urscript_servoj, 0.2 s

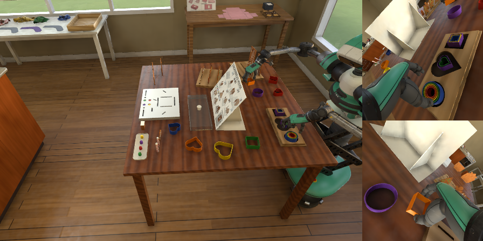R joints 71 82 -58 99 87 -54 -1, 559 -399 69, 1 2 -100, 96 28 1, 52, tips 15 13 125, 24 80 125, 6 80 125, -10 43 56, -22 42 51. L joints 78 73 -63 132 74 -62 21, 456 161 85, 0 0 -100, -79 62 0, 77, tips 15 -1 125, 24 -92 126, 6 -92 125, -10 -40 64, -21 -40 59. Torso joints 166. Base. Camera 1130 1071 1033, -1 -73 -68, -100 4 -3
servoj([1.2448, 1.4349, -1.0042, 1.7324, 1.5242, -0.9393, -0.0125]) # right
rq_move(118) # right
set_thumb([0.015, 0.013, 0.125]) # right
set_index([0.024, 0.080, 0.125]) # right
set_middle([0.006, 0.080, 0.125]) # right
set_ring([-0.010, 0.043, 0.056]) # right
set_little([-0.022, 0.042, 0.051]) # right
servoj([1.3662, 1.2783, -1.1018, 2.2983, 1.2981, -1.0780, 0.3625]) # left
rq_move(51) # left
set_thumb([0.015, -0.001, 0.125]) # left
set_index([0.024, -0.092, 0.126]) # left
set_middle([0.006, -0.092, 0.125]) # left
set_ring([-0.010, -0.040, 0.064]) # left
set_little([-0.021, -0.040, 0.059]) # left
set_torso([0.166])
set_base([0.000, 0.000, 0.0000])

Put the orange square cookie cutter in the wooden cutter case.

servoj([1.2616, 1.4525, -0.9851, 1.8884, 1.4208, -0.9866, 0.1987]) # right
rq_move(157) # right
set_thumb([0.016, 0.025, 0.124]) # right
set_index([0.023, 0.074, 0.126]) # right
set_middle([0.006, 0.074, 0.124]) # right
set_ring([-0.011, 0.044, 0.055]) # right
set_little([-0.021, 0.042, 0.051]) # right
servoj([1.4044, 1.1853, -1.0838, 2.2375, 1.3583, -1.1274, 0.2812]) # left
set_index([0.024, -0.093, 0.126]) # left
set_middle([0.006, -0.093, 0.125]) # left
set_ring([-0.010, -0.040, 0.066]) # left
set_base([0.000, 0.000, 0.0001])
